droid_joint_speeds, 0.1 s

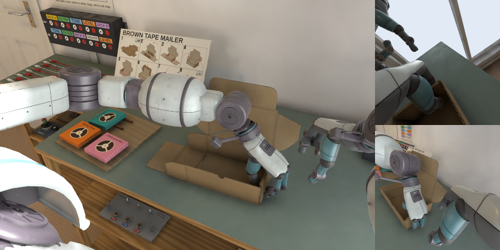R joints 66 74 -33 101 104 -60 -12, 683 -410 157, -10 30 -95, 85 52 7, 50, tips 21 10 153, 21 106 155, 8 54 93. L joints 104 5 -88 81 84 -53 -17, 653 -322 31, 0 0 -100, 1 100 0, 8, tips 21 -35 153, 26 -64 153, 7 -62 154. Torso joints 406. Base. Camera 56 -500 710, 66 47 -59, 54 -84 -6

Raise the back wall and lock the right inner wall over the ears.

[0.00, 0.00, 0.00, 0.00, 0.00, 0.00, 0.00, 0.58, 0.000, 0.000, 0.000, 0.000, 0.000, 0.000, 0.000, 0.000, 0.000, 0.00, 0.00, 0.00, 0.00, 0.00, 0.00, 0.00, 0.79, 0.000, 0.040, -0.001, 0.011, -0.085, 0.010, 0.000, -0.086, 0.001, 0.000, 0.000, 0.000, 0.00]
